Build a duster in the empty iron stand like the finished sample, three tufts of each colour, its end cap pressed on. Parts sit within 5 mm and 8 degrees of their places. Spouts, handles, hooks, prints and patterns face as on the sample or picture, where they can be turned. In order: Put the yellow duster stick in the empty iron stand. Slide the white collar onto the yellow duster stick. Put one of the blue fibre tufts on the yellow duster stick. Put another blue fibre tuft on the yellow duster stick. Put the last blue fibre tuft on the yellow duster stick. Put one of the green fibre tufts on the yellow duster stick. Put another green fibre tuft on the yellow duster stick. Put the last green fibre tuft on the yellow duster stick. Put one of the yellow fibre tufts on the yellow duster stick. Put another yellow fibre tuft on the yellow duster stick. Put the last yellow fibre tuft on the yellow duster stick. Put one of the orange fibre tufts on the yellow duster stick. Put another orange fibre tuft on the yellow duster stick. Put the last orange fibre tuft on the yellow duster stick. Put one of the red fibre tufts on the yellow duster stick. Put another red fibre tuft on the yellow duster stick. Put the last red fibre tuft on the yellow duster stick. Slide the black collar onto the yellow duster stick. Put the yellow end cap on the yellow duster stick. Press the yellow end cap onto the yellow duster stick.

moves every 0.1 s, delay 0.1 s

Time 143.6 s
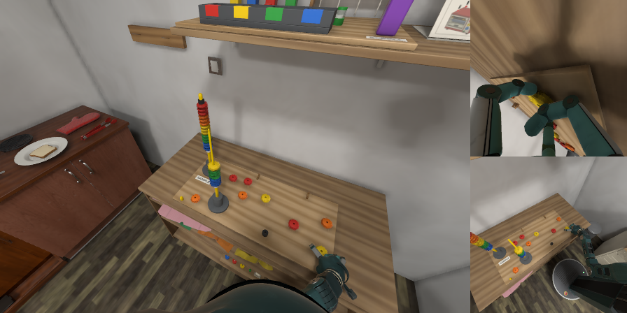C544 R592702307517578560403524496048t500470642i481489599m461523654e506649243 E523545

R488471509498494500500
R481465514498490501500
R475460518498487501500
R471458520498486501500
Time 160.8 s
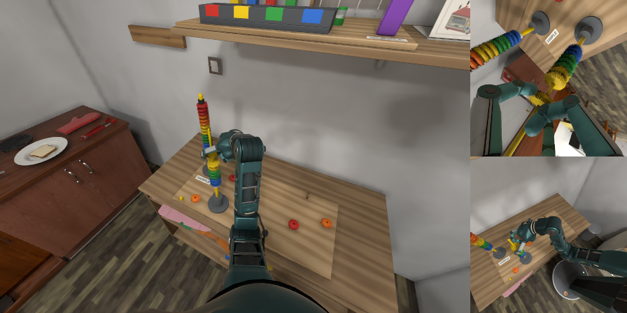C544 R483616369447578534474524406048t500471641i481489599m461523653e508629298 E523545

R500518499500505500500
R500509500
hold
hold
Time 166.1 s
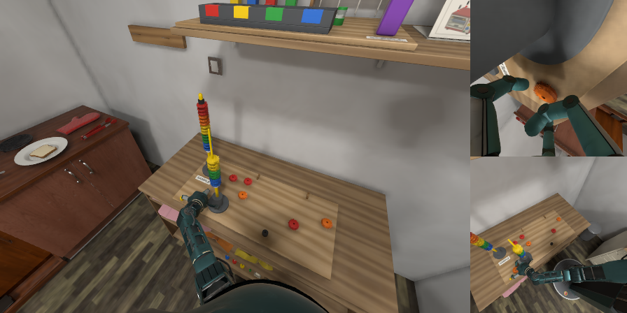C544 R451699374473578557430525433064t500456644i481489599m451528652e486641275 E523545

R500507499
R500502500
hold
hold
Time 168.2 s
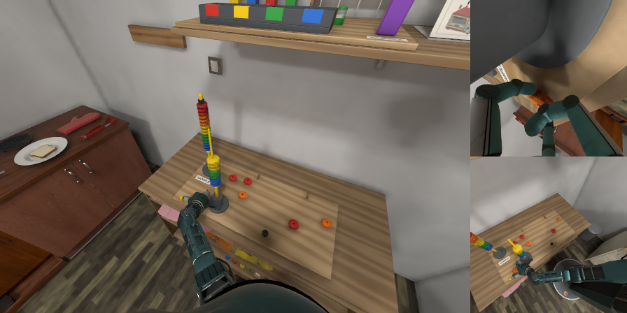C544 R451699373473578556431525432048t500469641i481489599m462522653e487641273 E523545

R501451482499494498500
R501447484499494498500
R500444488500494498500
R500444492500494499500
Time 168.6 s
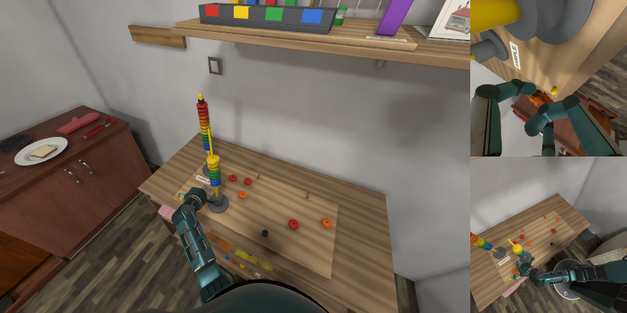C544 R451679366472579554436526428048t500469641i481489599m462522653e490645267 E523545

R499444496500494499500
R500443500501494500500
R500443502501494500500
R501443503501494500500
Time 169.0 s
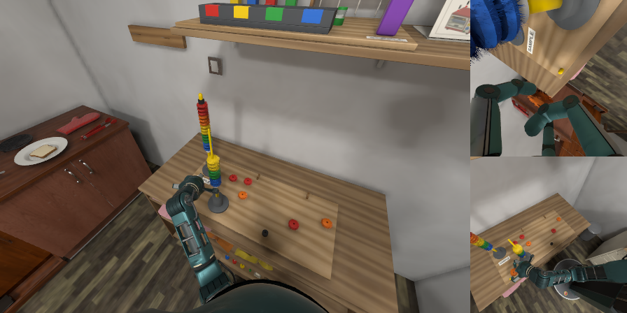C544 R451656364468579552443528423048t500469641i481489599m462522653e489644269 E523545

R501443504502494500500
R502444504502494501500
R504443504502494501500
R506444503502493500500
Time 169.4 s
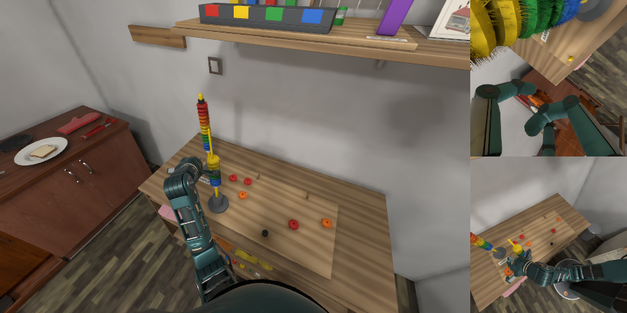C544 R451632365463578551450529419048t500469641i481489599m462522653e486638280 E523545

R508444503503492499500
R510444503503491499500
R513445503503490498500
R516446504503489497500
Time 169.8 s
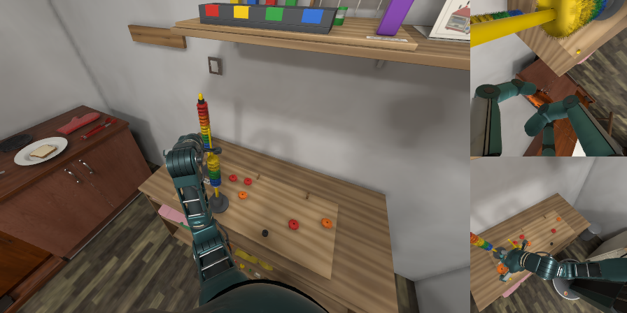C544 R454608366458576549459533415048t500469641i481489599m462522653e483628294 E523545

R522448505502488496500
R528452507501486496500
R536461509498483497500
R542472509495482499500
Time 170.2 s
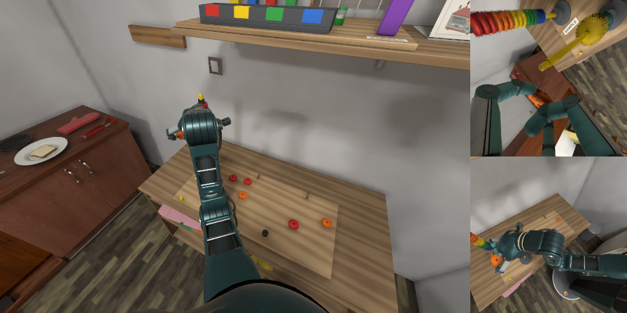C544 R463587368454577544477538410048t500469641i481489599m462522653e489613311 E523545

R542484506493484503500
R537493503492487505500
R526500501493491505500
R516503500495495505500
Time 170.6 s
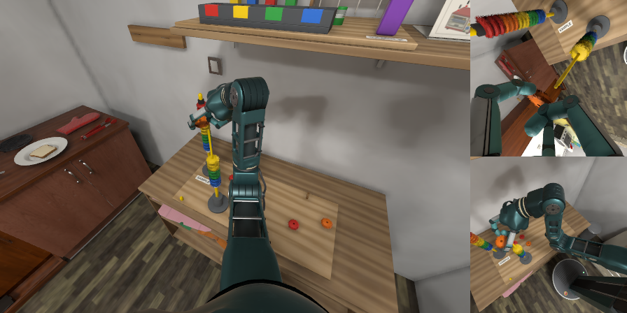C544 R479579370445579525498529404048t500469641i481489599m462522653e509601319 E523545

R506503500
R501502500
hold
hold
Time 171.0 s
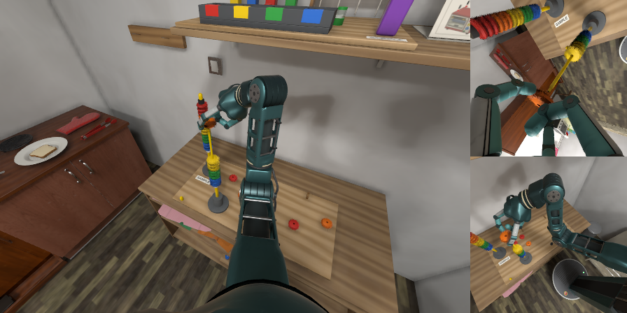C544 R483580370440578519501525403048t500469641i481489599m462522653e515601319 E523545

R499504499
R498508498
R498510499
R499509500
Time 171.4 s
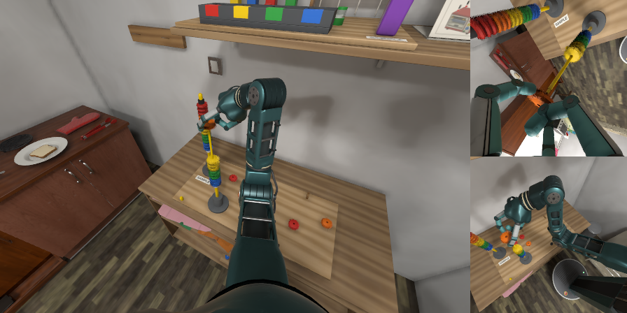C544 R483581370440578519501525403048t500469641i481489599m462522653e515603318 E523545

R500508500
R500508500
R501508500
R500507500
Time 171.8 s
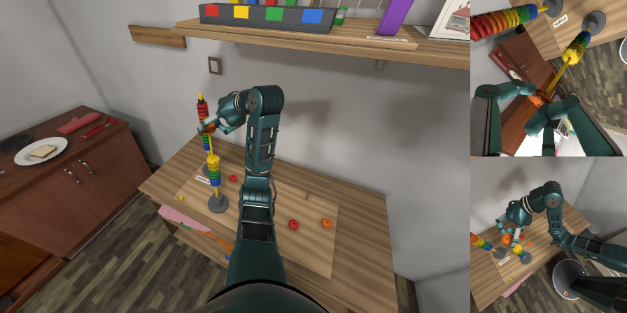C544 R483585370440578519501525403048t500469641i481489599m462522653e514606317 E523545

R500504500
hold
hold
R500507499500502500500
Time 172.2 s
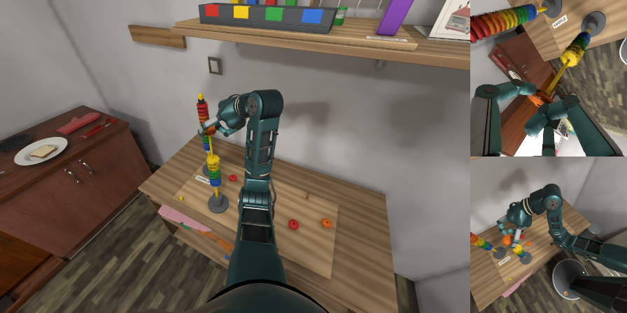C544 R483587370440578520501525403048t500469641i481489599m462522653e514607316 E523545

R500516499499505500500
R500527498499508500500
R500535498499511501500
R499542497499514501500
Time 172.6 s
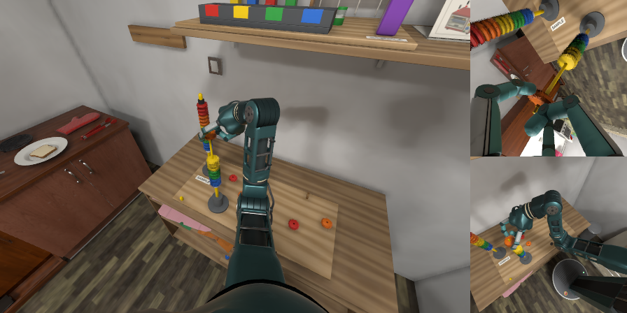C544 R483593370442578523494524403048t500469641i481489599m462522653e513613312 E523545

R499544497499515501500
R499540497499513500500
R499533498500511500500
R499523499500508500500
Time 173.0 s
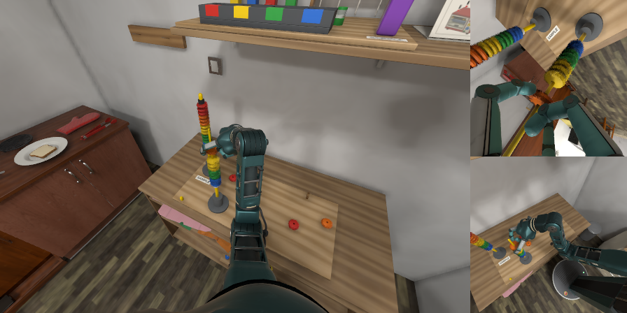C544 R483610369446577533475522406048t500469641i481489599m462522653e508627300 E523545

R500515499500505500500
R500507500
hold
R500500500
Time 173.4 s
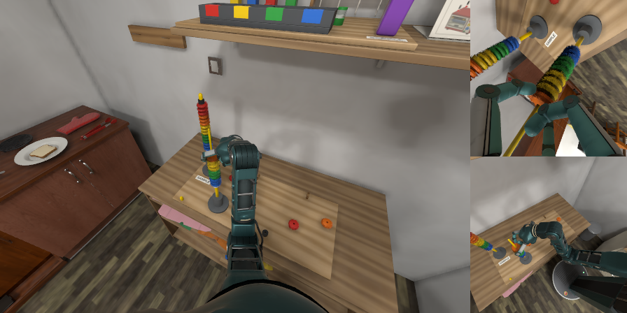C544 R483618369449577537467522408048t500469641i481489599m462522653e506632294 E523545

hold
Rt500489502m492505500
Rt500486505
Rt500486505m491505501
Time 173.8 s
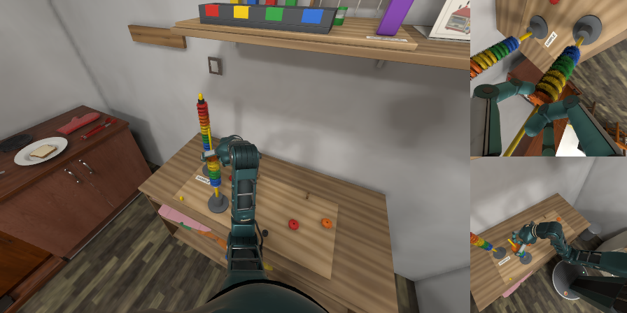C544 R483618369449577537467522408053t500464642i481489599m459524653e506632294 E523545

Rt500491503m493504500
Rt500497501m497502499
Rt500501500
Rt500503499
Rt500502499
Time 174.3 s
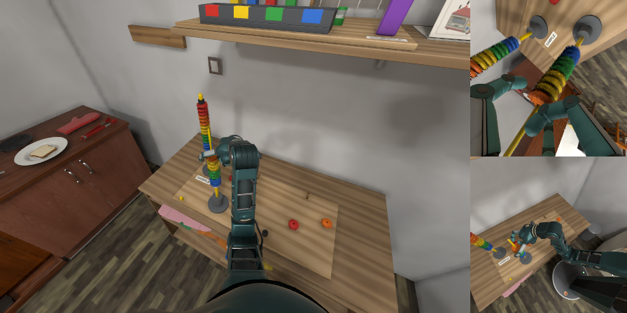C544 R483618369449577537467522408066t500454646i481489599m452528653e506632294 E523545

hold
Rt500500499
Rt500501499
hold
Rt500501499
R501500499
R506501494
R512502487500501500500
R520507478500504500500
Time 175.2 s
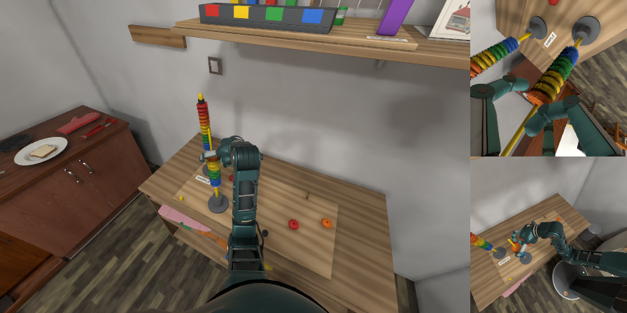C544 R484618367449577537467522408064t500456644i481489599m451528652e507632294 E523545

R527514473500507500500
R534524476500511499500
R538531483500515499500
R541533490501516498500
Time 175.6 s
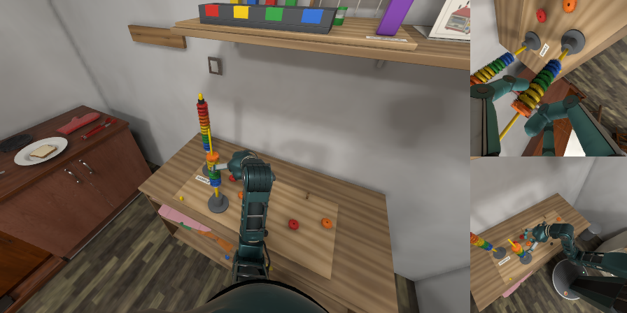C544 R496625357454578544456523413064t500456644i481489599m451528652e510639284 E523545

R543532495501516498500
R545531496501515498500
R546530495501514498500
R546529494501514498500
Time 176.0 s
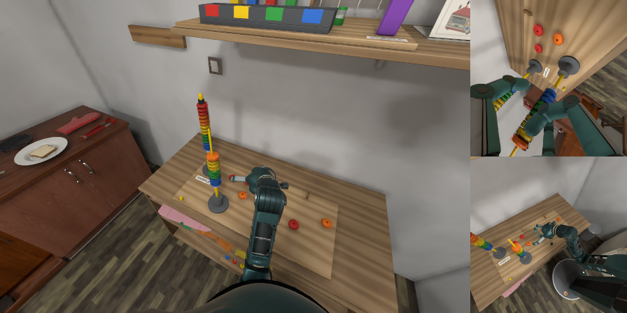C544 R515638355467578554438525425064t500456644i481489599m451528652e511645268 E523545

R546528493501515499500
R546528492501515499500
R545527492501514499500
R545527491501514499500
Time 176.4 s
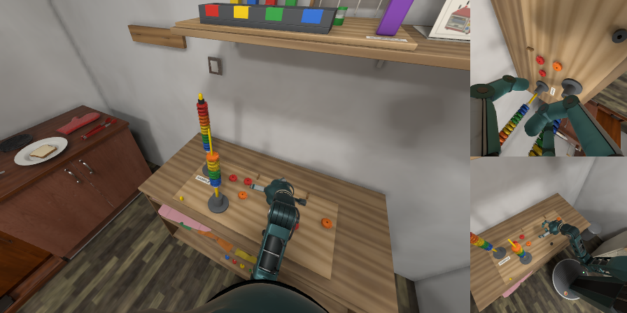C544 R535650352480577560425527440064t500456644i481489599m451528652e511648258 E523545

R546527490500515500500
R545527489500515500500
R545527489500515500500
R546527489500515500500
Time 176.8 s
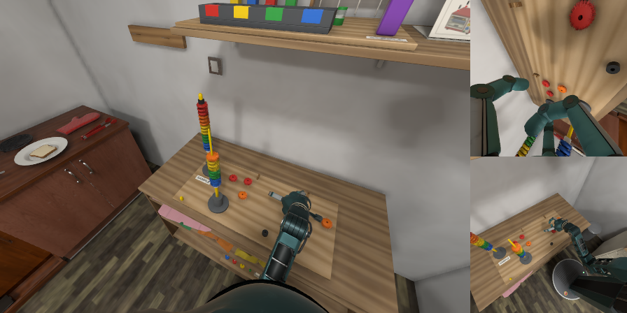C544 R554662348492577564414527457064t500456644i481489599m451528652e511649253 E523545

R546527490499516500500
R546527491499516500500
R546526492500516501500
R548525492500515501500
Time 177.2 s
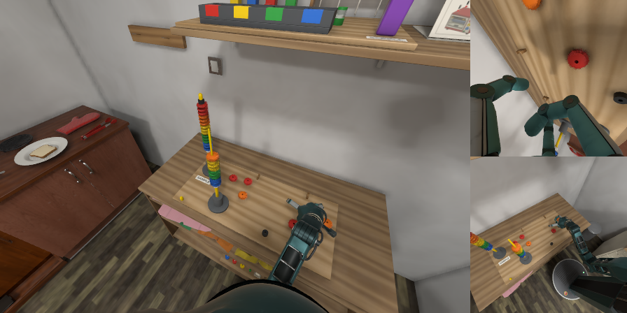C544 R574673344506577563406526477064t500456644i481489599m451528652e513648253 E523545

R547524492499515500500
R548524493499515500500
R547524493499514500500
R543523494500513500500
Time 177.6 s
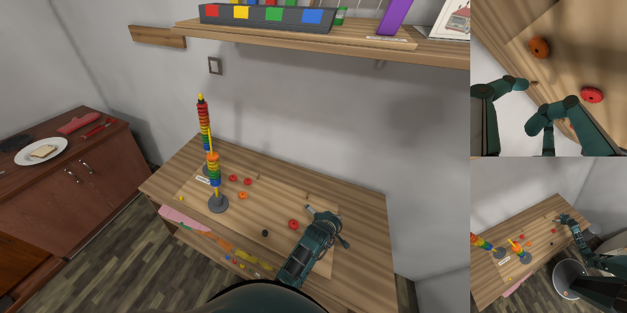C544 R594684340517578560403524497064t500456644i481489599m451528652e519647257 E523545

R537522496500511499500
R525520498500507499500
R513516499500504500500
R505509499
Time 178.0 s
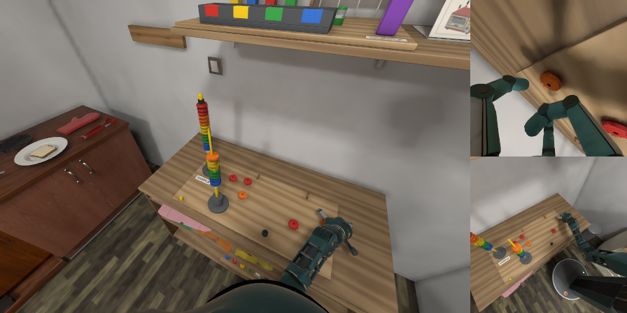C544 R608693339525578558403524509064t500456644i481489599m451528652e527644263 E523545

hold
hold
hold
R499505500
R499511500
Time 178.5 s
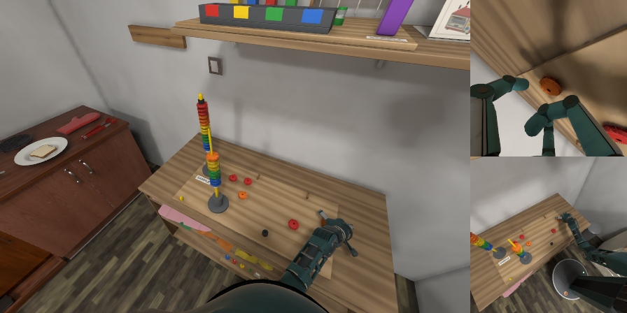C544 R609694338526578557404524510064t500456644i481489599m451528652e528644263 E523545

R499515501
R499516501
R500515500
R500512500
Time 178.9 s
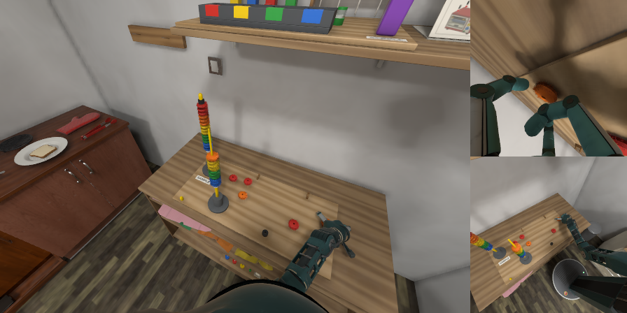C544 R608699339526578557404524510064t500456644i481489599m451528652e529643264 E523545

R500506500
hold
hold
Rt500507499m508495500
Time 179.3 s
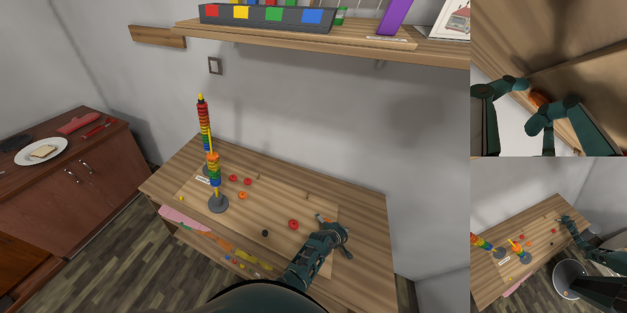C544 R608703339526578557404524510064t500456644i481489599m451528652e530643265 E523545

R500500500t500511499
Rt500511499m508496500
Rt500508498m507496500
Rt500507498m506496500
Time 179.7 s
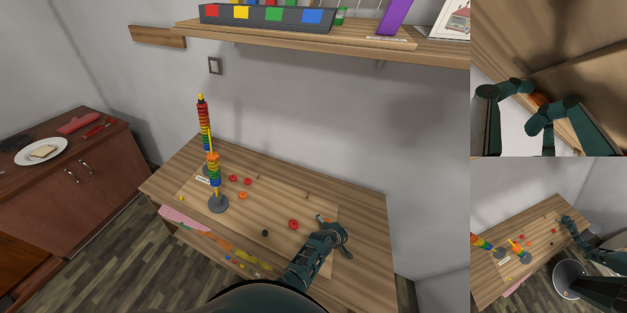C544 R608703339526578558404524510051t500466643i481489599m459524652e530643265 E523545

Rt500507498m506496500
Rt500506498m506496500
hold
hold
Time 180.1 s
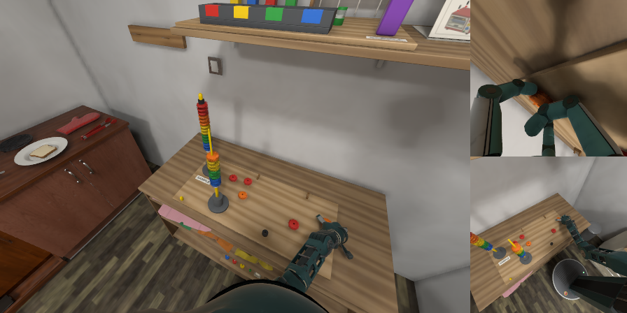C544 R608702339526578558404524510048t500470642i481489599m461523653e530643265 E523545

Rt500504498
R499499500t500503498
R498492500499500499500t500502498
R494482501499499498500
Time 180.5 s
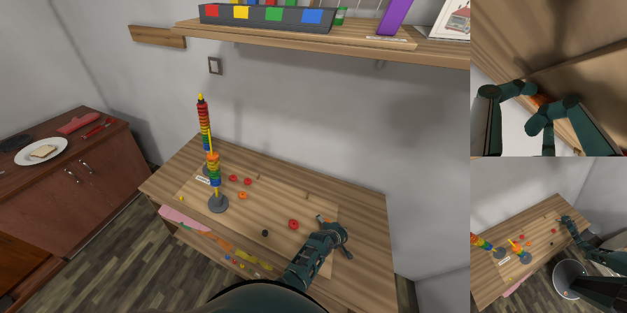C544 R608702338526578557404524510048t500471641i481489599m460523653e530643265 E523545

R485472503498496498500
R474466505497493499500
R466462507498490499500
R462462508498488499500
